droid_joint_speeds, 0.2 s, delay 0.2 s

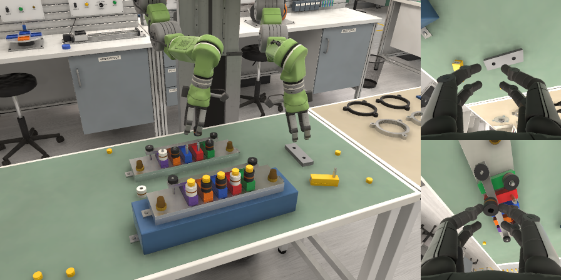R joints -18 -44 85 61 41 -137 74, 382 -144 114, -3 -20 -98, 99 -12 -1, 24, tips 19 -19 146, 18 20 148, -18 27 147, -18 -27 147. L joints -11 -23 74 53 34 -129 43, 479 178 114, 5 21 -98, -98 20 0, 34, tips 18 25 147, 18 -25 147, -18 -24 147, -18 25 147. Torso joints 770. Base. Camera 1384 -276 680, -84 16 -52, 19 98 0

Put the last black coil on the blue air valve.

[0.24, 0.32, -0.20, -0.02, -0.06, 0.09, -0.77, 0.93, 0.000, 0.000, 0.000, 0.000, 0.000, 0.000, 0.000, 0.000, 0.000, 0.000, 0.000, 0.000, 0.00, -0.01, 0.01, 0.01, 0.00, 0.00, 0.00, 0.73, 0.000, 0.000, 0.000, 0.000, 0.000, 0.000, 0.000, 0.000, 0.000, 0.000, 0.000, 0.000, 0.000, 0.000, 0.000, 0.00]
